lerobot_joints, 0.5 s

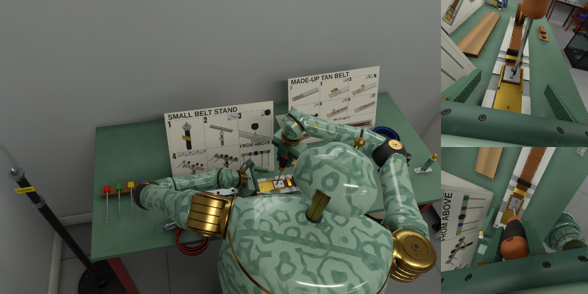R joints 94 4 -90 87 -127 110 78, 431 50 183, 0 -1 -100, -51 -86 0, 33. L joints 33 52 -66 110 -95 19 -52, 413 84 42, 35 -84 -42, -92 -38 0, 110. Torso joints 377. Base. Camera -340 147 1188, 61 11 -79, 21 -98 3
{"right_j1.pos": 94.3, "right_j2.pos": 3.6, "right_j3.pos": -89.9, "right_j4.pos": 86.7, "right_j5.pos": -126.7, "right_j6.pos": 109.9, "right_j7.pos": 78.0, "right_grip.pos": 30, "left_j1.pos": 33.3, "left_j2.pos": 52.1, "left_j3.pos": -65.6, "left_j4.pos": 110.2, "left_j5.pos": -94.7, "left_j6.pos": 19.1, "left_j7.pos": -51.9, "left_grip.pos": 100, "t1.pos": 376.5, "forward.pos": 0.0, "left.pos": 0.0, "turn_left.pos": 0.0}

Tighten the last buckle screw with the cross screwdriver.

{"right_j1.pos": 100.0, "right_j2.pos": 2.8, "right_j3.pos": -96.7, "right_j4.pos": 86.0, "right_j5.pos": -116.3, "right_j6.pos": 101.1, "right_j7.pos": 15.2, "right_grip.pos": 0, "left_j1.pos": 33.3, "left_j2.pos": 52.0, "left_j3.pos": -65.6, "left_j4.pos": 110.1, "left_j5.pos": -94.6, "left_j6.pos": 19.1, "left_j7.pos": -52.1, "left_grip.pos": 100, "t1.pos": 376.9, "forward.pos": 0.0, "left.pos": 0.0, "turn_left.pos": 0.0}
